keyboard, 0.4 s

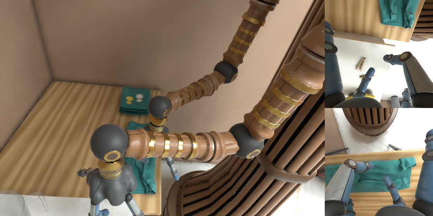R 47 751 578, 1 100 1, -75 1 -66, 49, tips 0 -35 179, 146 0 157, 0 34 179, -146 0 157. L -74 644 307, 0 100 0, 58 0 81, 43, tips 0 32 179, 146 0 157, 0 -31 179, -140 0 163. Camera 827, 7 63 77, 99 -12 0

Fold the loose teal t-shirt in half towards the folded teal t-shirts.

R> f6 s40 e3 j1
